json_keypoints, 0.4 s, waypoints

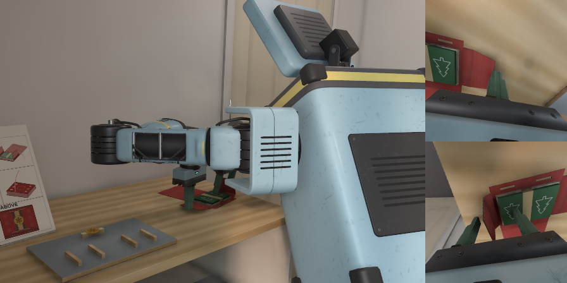R 561 113 27, 17 14 -98, -59 81 1, 72. L 437 275 21, 0 1 -100, -59 81 1, 0. Base. Camera -724 651 450, 92 -35 -18, -35 -94 4
{"right": {"points": [541.3, 97.0, 143.9, 588.7, 76.0, 26.2, 534.2, 150.6, 27.2]}, "left": {"points": [437.2, 273.9, 141.1, 431.3, 283.3, 21.2, 443.2, 267.2, 21.1]}, "base": [0.0, 0.0, 0.000]}

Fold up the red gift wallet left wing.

{"right": {"points": [541.1, 98.3, 135.8, 589.3, 75.1, 18.8, 534.8, 149.8, 18.1]}, "left": {"points": [442.8, 267.5, 164.3, 437.3, 276.2, 44.4, 449.3, 259.9, 44.3]}, "base": [0.0, -0.1, 0.000]}
